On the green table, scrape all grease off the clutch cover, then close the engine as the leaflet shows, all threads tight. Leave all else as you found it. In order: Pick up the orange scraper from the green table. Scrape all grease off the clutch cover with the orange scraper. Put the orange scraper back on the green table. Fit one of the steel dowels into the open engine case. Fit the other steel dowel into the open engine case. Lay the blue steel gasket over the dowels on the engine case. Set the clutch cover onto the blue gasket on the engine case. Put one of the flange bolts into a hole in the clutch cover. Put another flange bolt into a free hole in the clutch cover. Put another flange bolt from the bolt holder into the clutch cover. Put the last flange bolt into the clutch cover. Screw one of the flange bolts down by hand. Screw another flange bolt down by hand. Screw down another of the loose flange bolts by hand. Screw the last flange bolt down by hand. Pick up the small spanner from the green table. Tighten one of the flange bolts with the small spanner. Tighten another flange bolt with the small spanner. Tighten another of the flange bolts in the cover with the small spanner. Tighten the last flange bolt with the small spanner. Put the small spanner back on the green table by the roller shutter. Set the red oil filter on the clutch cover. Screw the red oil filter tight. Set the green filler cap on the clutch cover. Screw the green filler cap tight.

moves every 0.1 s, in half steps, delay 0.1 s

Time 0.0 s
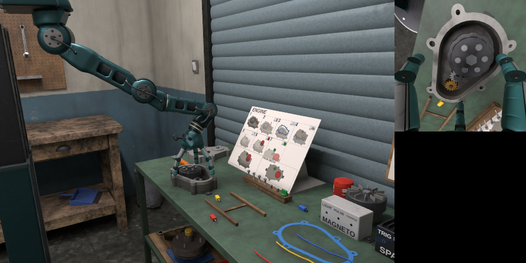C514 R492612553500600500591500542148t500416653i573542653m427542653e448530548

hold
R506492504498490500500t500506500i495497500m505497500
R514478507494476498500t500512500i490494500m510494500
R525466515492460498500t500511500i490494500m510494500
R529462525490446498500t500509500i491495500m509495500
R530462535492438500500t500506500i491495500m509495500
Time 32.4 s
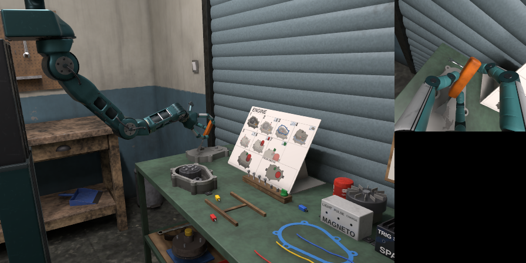C514 R512592648574553541549499413051t500490654i539523653m461523653e427565570

R561502509
R554502507
R532508502
R506516498
R475514485
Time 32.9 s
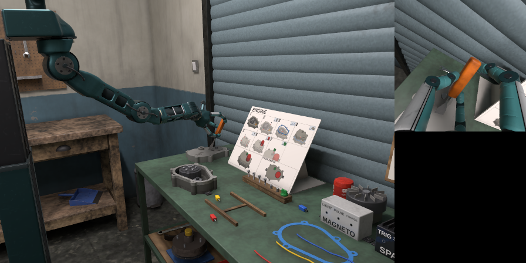C514 R524593650574553541549500413051t500490654i539523653m461523653e436554573

R451508472
R434506463
R430504459
R430506459
R434504463
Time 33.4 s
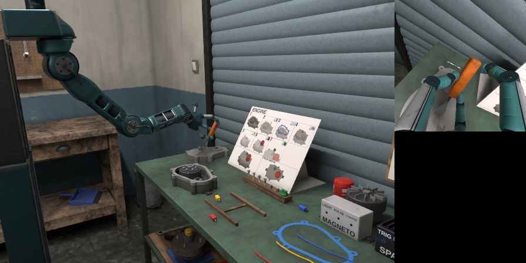C514 R512594643574553541549499413051t500490654i539523653m461523653e425569566

R475496487
R531486517
R573486524
R583498514
R558510501
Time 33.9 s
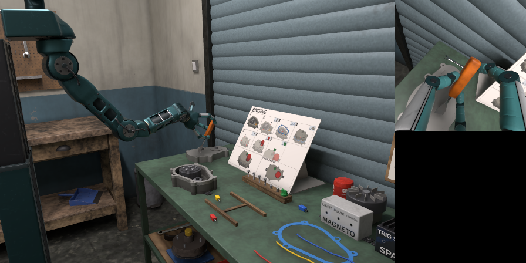C514 R515592642574553541549499413051t500490654i539523653m460523653e428566566

R520514495
R477512485
R449506470
R436506463
R436506463
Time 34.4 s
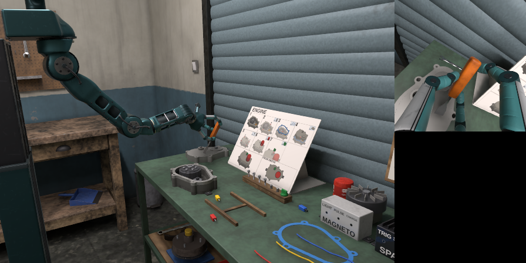C514 R515594639574553541549499413051t500490654i539523653m461523653e426569564

R459496478
R490484494
R506472504
R506468506
R483476519
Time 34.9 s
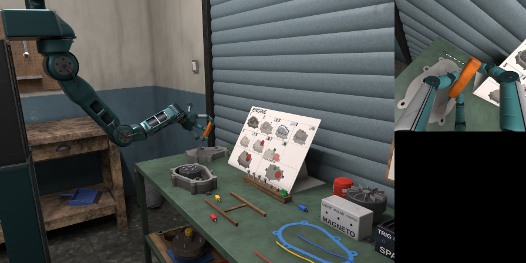C514 R508590635574553541549499413051t500490654i539523653m460523653e420574560

R452490534
R434496543
R430498547
R432498547
R434498545
